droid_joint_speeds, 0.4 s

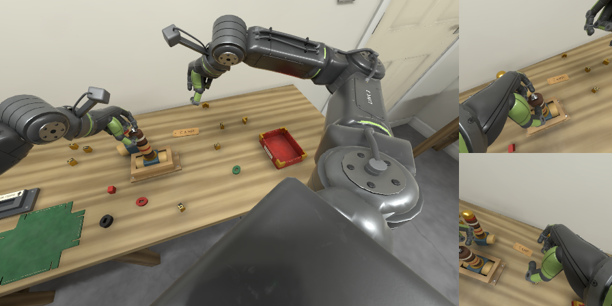R joints 83 69 -68 124 64 -77 87, 483 -255 235, 16 35 -92, 91 -42 -1, 29, tips 16 17 107, 16 78 108, 6 43 74, -10 40 66, -21 39 60. L joints 88 23 -86 94 71 -53 60, 515 -74 175, -15 -35 -92, -91 41 -1, 22, tips 17 -21 107, 17 -71 108, 6 -44 63, -10 -42 56, -22 -41 52. Torso joints 387. Base. Head -41 53. Camera 78 -51 547, 45 -39 -80, -66 -75 0

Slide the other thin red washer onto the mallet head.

[0.00, 0.00, 0.00, 0.00, 0.00, 0.00, 0.00, 0.70, 0.000, 0.000, 0.000, 0.000, 0.000, 0.000, 0.000, 0.000, 0.000, 0.000, 0.000, 0.000, 0.000, 0.000, 0.000, 0.00, 0.00, 0.00, 0.00, 0.00, 0.00, 0.00, 0.69, -0.002, 0.001, 0.000, 0.000, -0.003, 0.000, 0.000, 0.001, 0.021, 0.000, 0.003, 0.010, 0.002, 0.002, 0.013, 0.000, 0.000, 0.000, 0.000, 0.00, 0.00]
